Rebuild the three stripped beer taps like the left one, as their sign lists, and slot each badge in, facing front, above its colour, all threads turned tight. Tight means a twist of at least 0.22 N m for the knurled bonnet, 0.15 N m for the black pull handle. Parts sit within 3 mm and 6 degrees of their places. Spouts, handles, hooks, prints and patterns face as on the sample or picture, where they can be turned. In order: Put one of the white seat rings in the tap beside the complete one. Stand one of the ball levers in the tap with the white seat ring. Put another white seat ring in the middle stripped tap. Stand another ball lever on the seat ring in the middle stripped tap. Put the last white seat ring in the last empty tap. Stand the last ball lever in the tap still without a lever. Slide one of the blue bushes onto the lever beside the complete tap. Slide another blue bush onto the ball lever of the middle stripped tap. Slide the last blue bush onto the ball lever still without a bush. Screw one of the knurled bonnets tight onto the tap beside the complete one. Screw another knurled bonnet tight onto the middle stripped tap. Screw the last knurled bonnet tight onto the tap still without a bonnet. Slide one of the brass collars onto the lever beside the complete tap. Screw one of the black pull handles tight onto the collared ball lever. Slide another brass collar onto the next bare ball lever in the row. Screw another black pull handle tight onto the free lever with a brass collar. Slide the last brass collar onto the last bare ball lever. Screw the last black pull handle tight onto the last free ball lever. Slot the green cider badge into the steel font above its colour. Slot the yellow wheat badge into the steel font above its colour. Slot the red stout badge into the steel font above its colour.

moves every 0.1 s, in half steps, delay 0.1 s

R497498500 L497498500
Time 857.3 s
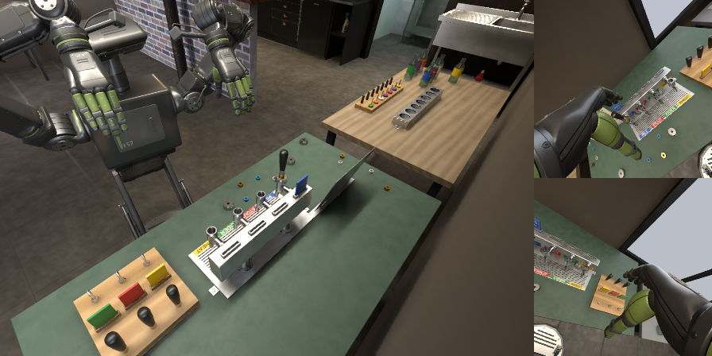C543 R415581383500600500558500418096t515488623i521606624m504606625r487607622l472604602e334559378 L477592423500600501441500581096t515512623i521394624m504394625r487393622l472396602e478564515

R497494500 L497494500
R498482501e500484500 L499482498e500484500
R498468501e500466500 L500466500e500466500
R499454498e500456500 L500454500e500456500
R499446498e502456503 L497446500e499454498
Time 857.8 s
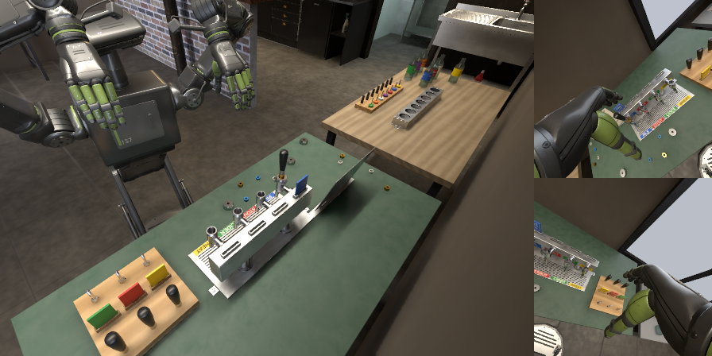C543 R415575383500600500558500418096t515488623i521606624m504606625r487607622l472604602e334556378 L477586423500600501441500581096t515512623i521394624m504394625r487393622l472396602e478560515

R497450500e501456502 L497450500e499456498
R497456500e500458500 L497456500e500458500
R497460500e500460500 L498458501e500460500
R498460501e500460500 L498460501e500460500
R498460501e500460500 L497460500e500460500
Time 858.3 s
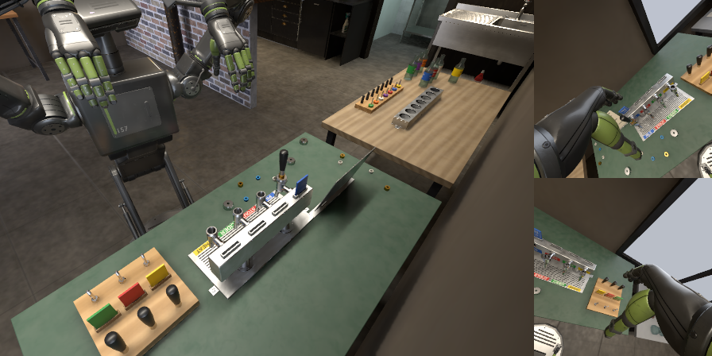C543 R415563383500600500558500418096t515488623i521606624m504606625r487607622l472604602e334544378 L477574423500600501441500581096t515512623i521394624m504394625r487393622l472396602e478548515

R498462501e499462498 L497462500e501462502
R497472500e496464495 L497472500e504464502
L498488501
L498496501
hold
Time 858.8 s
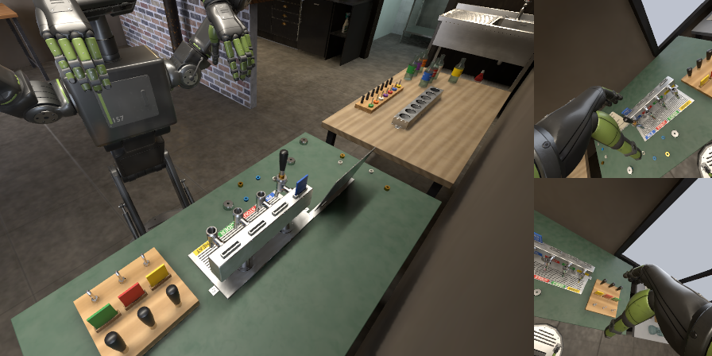C543 R415556383500600500558500418096t515488623i521606624m504606625r487607622l472604602e334534378 L477567423500600501441499581096t515512623i521394624m504394625r487393622l472396602e478539515

hold
hold
hold
B500505499
B500515498
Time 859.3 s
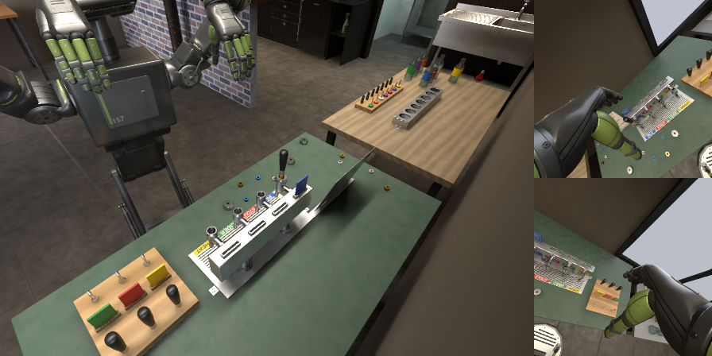C543 R415556383500600500558500418096t515488623i521606624m504606625r487607622l472604602e334535378 L477567423500600501441499581096t515512623i521394624m504394625r487393622l472396602e478539515

B500526496
B500536494
B500543493
B501549493
B501554492
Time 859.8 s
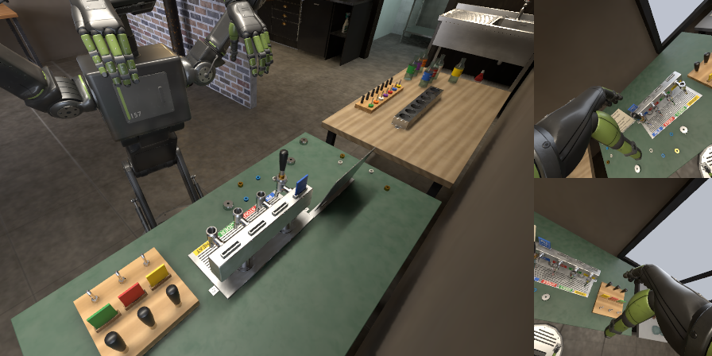C543 R429556393500600500556500417096t515488623i521606624m504606625r487607622l472604602e346534388 L491567431500600501443499582096t515512623i521394624m504394625r487393622l472396602e492540523

B501556491
B500555491
B500553492
B500549493
B501543494
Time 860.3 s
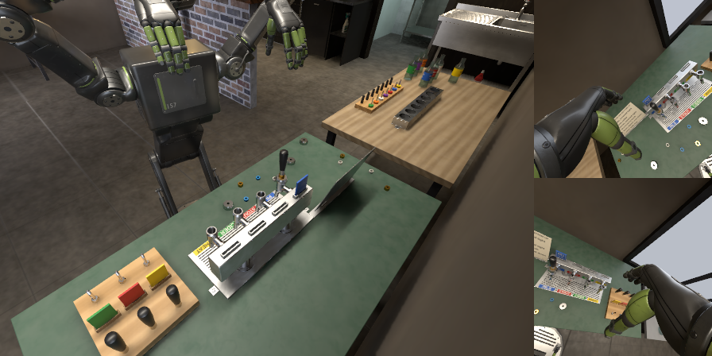C543 R451556408500600500553500415096t515488623i521606624m504606625r487607622l472604602e367535405 L514567445500600501446499584096t515512623i521394624m504394625r487393622l472396602e518539535

B500535494
B500526496
B500516497
hold
hold
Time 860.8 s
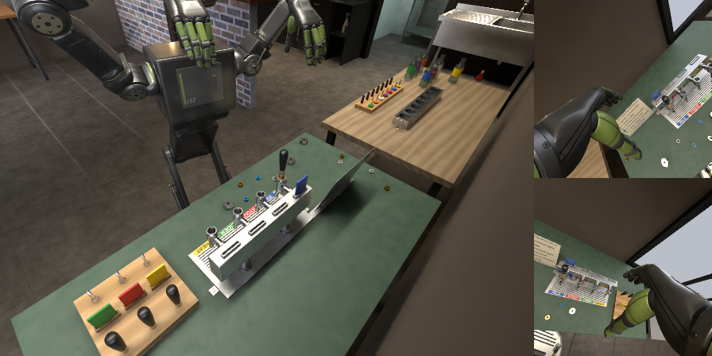C543 R463556416500600500552500414096t515488623i521606624m504606625r487607622l472604602e380535415 L527567451500600501447499585096t515512623i521394624m504394625r487393622l472396602e533538542

hold
hold
hold
hold
hold
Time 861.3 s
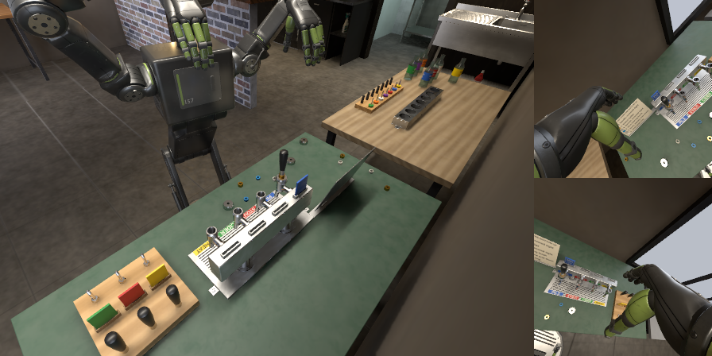C543 R461556415500600500552500414096t515488623i521606624m504606625r487607622l472604602e380535416 L525567451500600501447499585096t515512623i521394624m504394625r487393622l472396602e533539543

hold
hold
hold
hold
Li499500500m500508500r500503501
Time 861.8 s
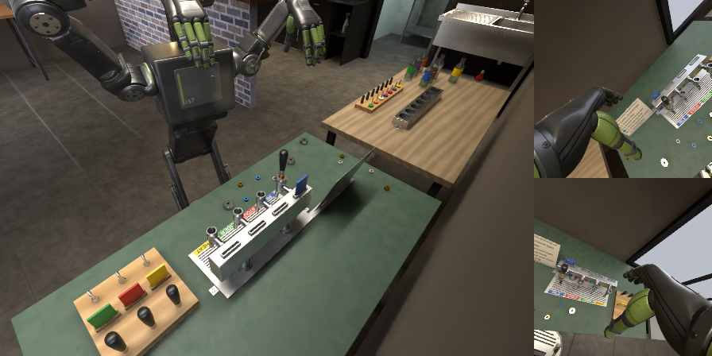C543 R462556415500600500552500414096t515488623i521606624m504606625r487607622l472604602e380535416 L526567451500600501447499585096t515512623i521394624m504394625r487393622l472396602e533539543

Li497500500m500530494r500525500l501510505
Li495500500m501552474r501555484l504540505
Li495500500m502550454r502558458l507562483
Lm502528458r502536448l506550456
Lm501509476r501511463l503522457
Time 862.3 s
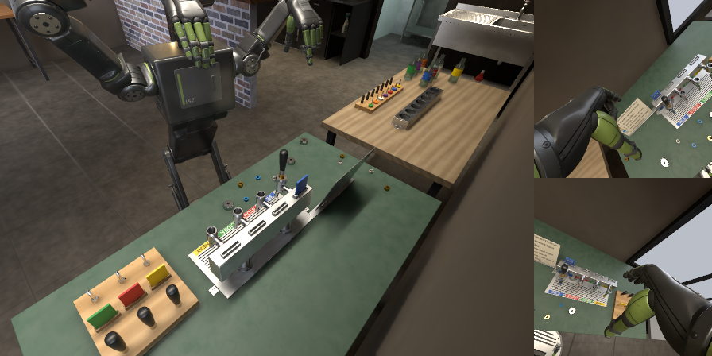C543 R462556415500600500552500414096t515488623i521606624m504606625r487607622l472604602e380535416 L526567451500600501447499585073t515512623i516395624m505453589r489456592l478452597e533539543

Lr501501485l500501478
Lr501500496l500500494
Ll501500498
L500498503r500500499l501500498
L506498508
L521498517497496500500l500500498
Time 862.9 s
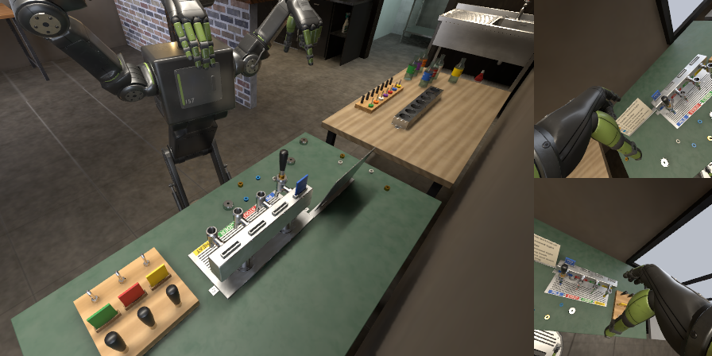C543 R462556415500600500552500414096t515488623i521606624m504606625r487607622l472604602e380535416 L526567451500600501447499585072t515512623i515395624m506457575r490460566l479461562e533539543

L535498526496494501500e508520529
L547500537496494501500e510528538
L557506547495494504500e516540546
L565514553495494504500e519552551
L567524557494494505500e522562551
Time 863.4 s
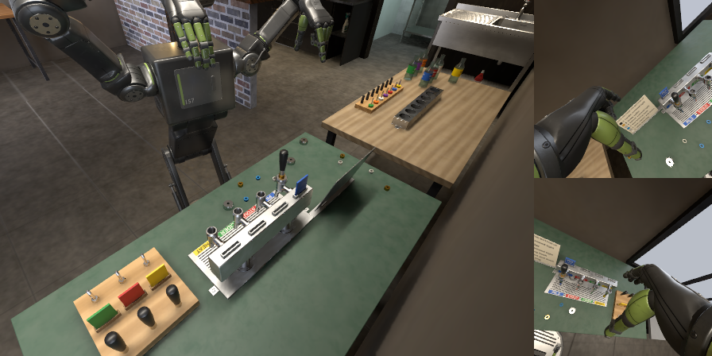C543 R462556415500600500552500414096t515488623i521606624m504606625r487607622l472604602e380535416 L537568459499600497443501582072t515512623i515395624m506457575r490460566l479461560e537546551

L566536555495496507500e525574549
L561548552496500508500e528582542
L553560542497504510500e530592532
L542570528497510510500e533600520
L529578511497518510500e534602504
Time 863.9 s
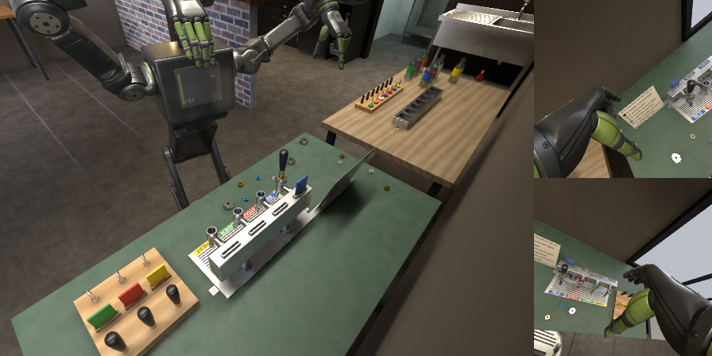C543 R462556416500600500552500414096t515488623i521606624m504606625r487607622l472604602e380535416 L555582473490599492443501582072t515512623i515395624m506457574r490460566l479461560e546574564

L512582493497524510500e534604488
L496582475499528508500
L481578459498534504500e535596454
L465570446500538500500e535590434
L451558434499540496500e531574423
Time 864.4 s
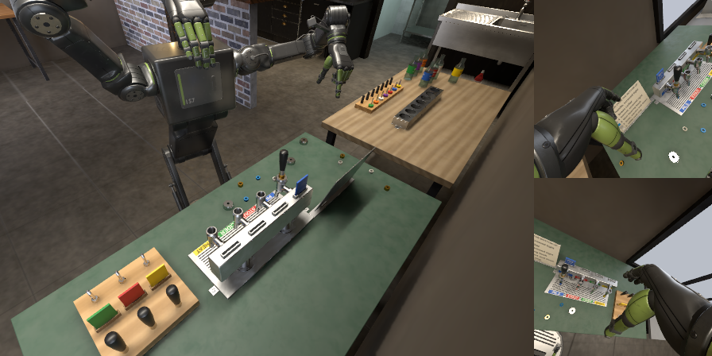C543 R462556416500600500552500414096t515488623i521606624m504606625r487607622l472604602e380535416 L556602469480598493464499593072t515512623i515395624m506457574r490460566l479461560e554596559

L439544428498544494500e526558413
L434536432498544491500e521546413
L432526436497542487500e515532419
L430518443497540487500e511520423
L433510451499536486500e508510425
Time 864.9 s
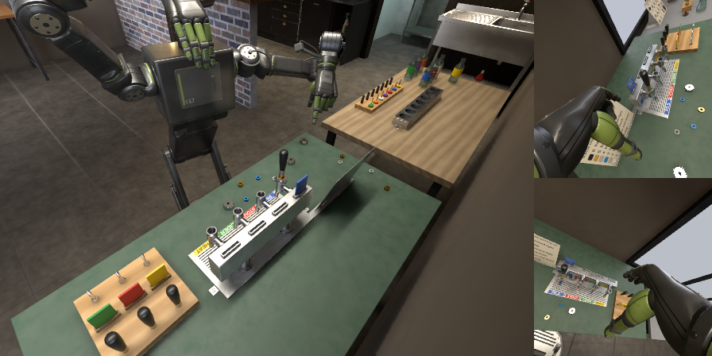C543 R462556415500600500552500414096t515488623i521606624m504606625r487607622l472604602e380535416 L541615451486599499504501600072t515512623i515395624m506457574r490460566l479461560e560611535

L442506459499530486500e504504434
L450504468497526487500e501502446
L460502478497520490500e499500460
L472500487498514494500e499500473
L484498492499508496500
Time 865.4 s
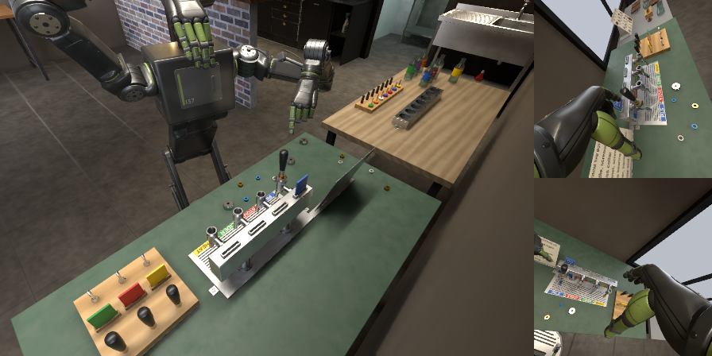C543 R462556415500600500552500414096t515488623i521606624m504606625r487607622l472604602e380535416 L527617441498600501531500595072t515512623i515395624m506457574r490460566l479461560e561612518

hold
hold
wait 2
L497496502
hold
L496496501
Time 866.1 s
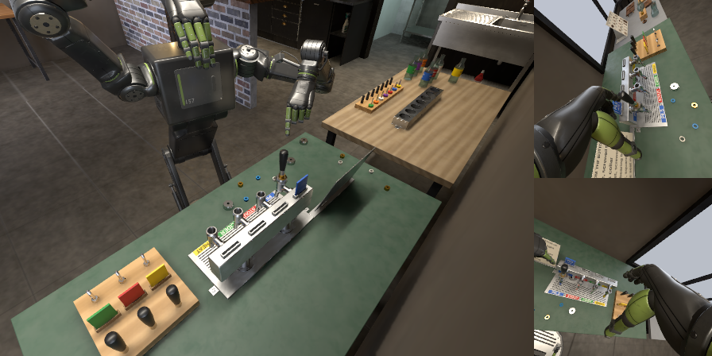C543 R462556415500600500552500414096t515488623i521606624m504606625r487607622l472604602e380535416 L525617440500600500535500594072t515512623i515395624m506457574r490460566l479461560e561612516

L496496501
hold
hold
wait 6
L494516505t500492502i500514502
L492534509500502500500t500488501i500517498
